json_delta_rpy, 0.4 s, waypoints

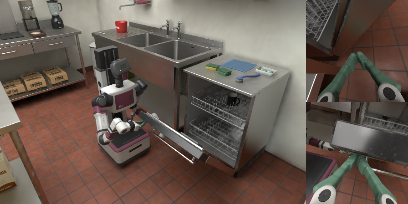R 400 -32 569, -13 94 -32, 99 10 -9, 0. L 292 329 211, 77 20 -60, 23 -97 -3, 0. Camera 1453 -784 1507, -67 54 -51, 64 77 -2

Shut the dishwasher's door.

{"right": {"position": {"x": 14.0, "y": 79.6, "z": 70.0}, "rotation": {"roll": 4.2, "pitch": 1.2, "yaw": 6.3}}, "left": {"position": {"x": 0.1, "y": 0.2, "z": -0.9}, "rotation": {"roll": -0.1, "pitch": 0.0, "yaw": -0.2}}}
